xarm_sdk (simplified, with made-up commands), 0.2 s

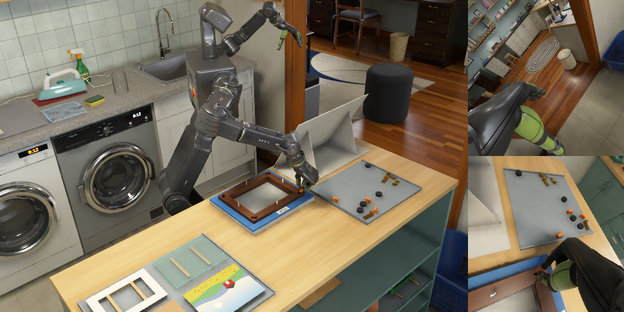R 233 -516 64, -20 27 -94, 90 -33 -28, 0, tips 16 38 124, 17 55 125, 7 45 63, -10 43 56, -22 42 51. L 508 337 331, 0 0 -100, -100 0 0, 96, tips 15 12 123, 21 -106 124, 4 -106 125, -13 -107 122, -28 -104 102. Base. Camera -333 -1862 1061, 19 84 -50, 96 -26 -6
right.set_servo_cartesian([233.4, -516.3, 64.5, -163.2, -10.4, 66.5])
right.set_gripper_position(0)
right.move_thumb(16.1, 37.9, 123.8)
right.move_index(16.7, 55.5, 125.1)
right.move_middle(6.6, 45.5, 62.9)
right.move_ring(-10.0, 42.8, 55.8)
right.move_little(-21.9, 41.9, 50.9)
left.set_servo_cartesian([507.8, 337.2, 330.6, 179.9, 0.0, -90.0])
left.set_gripper_position(850)
left.move_thumb(15.0, 12.0, 123.1)
left.move_index(21.1, -105.6, 124.2)
left.move_middle(3.9, -106.2, 125.3)
left.move_ring(-12.6, -106.9, 121.5)
left.move_little(-28.2, -104.4, 102.2)
base.move(0.0, 0.0, 0.0)

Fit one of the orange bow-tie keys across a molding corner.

right.set_servo_cartesian([233.7, -516.3, 62.9, -163.2, -10.3, 66.5])
right.move_thumb(17.2, 49.5, 119.8)
right.move_index(18.4, 43.6, 120.4)
right.move_middle(6.6, 45.4, 62.7)
right.move_ring(-10.2, 43.0, 55.7)
right.move_little(-21.5, 41.9, 50.8)
left.set_servo_cartesian([507.8, 337.3, 330.6, 179.9, -0.1, -90.0])
base.move(-0.1, -0.1, 0.0)
